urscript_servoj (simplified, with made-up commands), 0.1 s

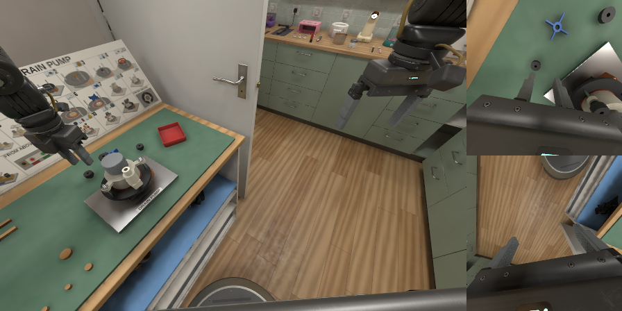R joints -29 140 53 117 -77 42 157, 425 -318 1125, 0 0 -100, 0 100 0, 110. L joints 128 51 -133 102 -73 20 -50, 499 433 958, 0 0 -100, -10 -99 0, 36. Torso joints 666. Camera 129 -4 1361, 67 -4 -74, -6 -100 0
right: servoj([-0.5058, 2.4473, 0.9198, 2.0470, -1.3363, 0.7306, 2.7441])
right: rq_move(0)
left: servoj([2.2283, 0.8816, -2.3224, 1.7846, -1.2744, 0.3440, -0.8741])
left: rq_move(172)
set_torso([0.666])

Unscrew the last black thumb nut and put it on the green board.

right: servoj([-0.5061, 2.4470, 0.9202, 2.0480, -1.3357, 0.7299, 2.7454])
left: servoj([2.2888, 0.8457, -2.3368, 1.8330, -1.2680, 0.3876, -1.3040])
